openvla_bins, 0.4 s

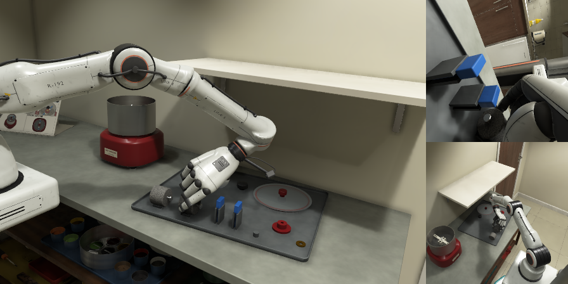R -66 181 1055, -56 63 54, -53 23 -82, 33, tips 22 30 177, 22 106 178, 9 62 100, -14 57 89, -30 56 81. Base. Camera 1355, 5 -95 -32

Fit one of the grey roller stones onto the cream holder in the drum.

125 110 121 128 129 127 34 128 129 128 128 127 128 128 128 125 128 129 125 127 129 126 128 128 128
